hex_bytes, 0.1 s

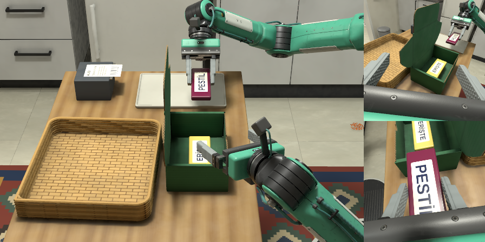R 44 867 1448, -1 65 -76, -100 1 2, 55. L 84 719 958, -45 20 87, 89 9 44, 110. Base. Camera 999, -1 57 82, 100 1 0

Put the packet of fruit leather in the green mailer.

8BA8048DC800800800875800800800800800800000800800800
